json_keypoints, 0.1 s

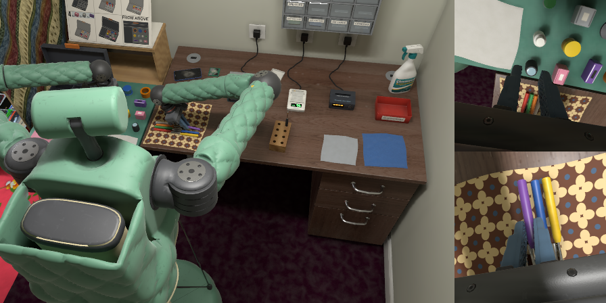R 674 -6 195, 1 -43 -90, -100 -1 0, 11. L 624 290 334, 0 0 -100, 100 0 0, 23. Base. Camera -483 -491 1673, 57 15 -81, 19 -98 -5
{"right": {"points": [673.0, 45.4, 303.7, 688.9, -5.9, 195.3, 658.2, -6.1, 195.2]}, "left": {"points": [624.4, 290.1, 453.5, 645.4, 290.1, 333.5, 602.7, 289.9, 333.6]}, "base": [0.0, 0.0, 0.000]}

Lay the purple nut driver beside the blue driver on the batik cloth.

{"right": {"points": [673.2, 45.4, 301.3, 683.8, -5.9, 192.9, 663.8, -6.0, 192.9]}, "left": {"points": [624.4, 289.8, 453.6, 645.4, 289.9, 333.5, 602.7, 289.8, 333.6]}}
